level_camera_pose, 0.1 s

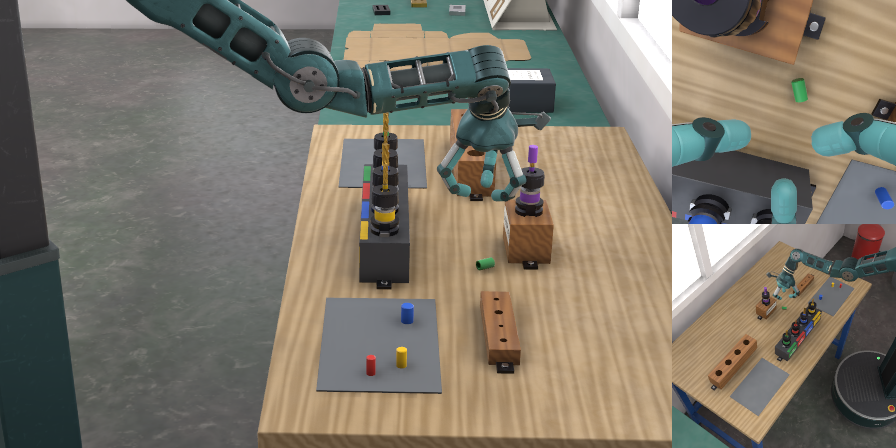R 229 721 1648, -2 100 5, -29 5 -95, 44, tips 0 -34 141, 25 15 136, -25 14 137. Base. Camera 849, 0 42 91, 100 1 0
R557680662498600505471505405044t500500500i500500500m500500500 B500500500

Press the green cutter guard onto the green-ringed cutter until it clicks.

R558682659498600506470506405034t500507498i495497498m505497498
